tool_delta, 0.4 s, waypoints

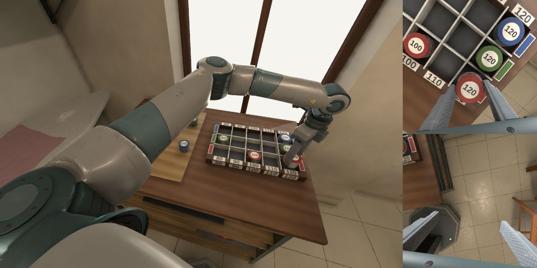R 515 295 68, 0 100 0, 82 0 -57, 128. L 366 495 391, 0 100 0, 85 0 53, 57. Base. Head 35 43. Camera 578, 0 69 72, 100 0 0

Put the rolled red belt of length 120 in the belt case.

R500501500 L500499532500500500490 B500500500
